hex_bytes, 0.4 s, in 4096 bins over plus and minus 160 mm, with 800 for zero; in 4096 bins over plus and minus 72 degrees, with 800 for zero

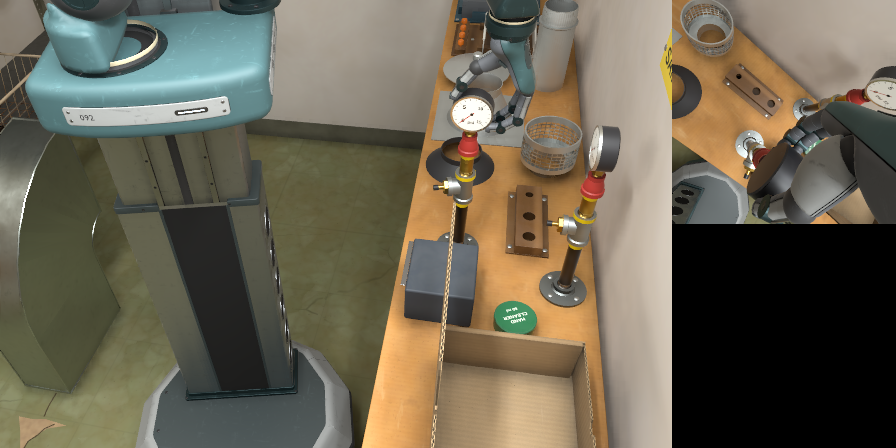R 181 552 813, -58 80 16, 77 60 -21, 56, tips 15 13 125, 21 83 125, 4 84 125. Base. Camera 862, -4 70 72, 100 5 0

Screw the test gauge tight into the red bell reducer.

7EB7FB8018029FAAA1937800800800800800800800800800800800800
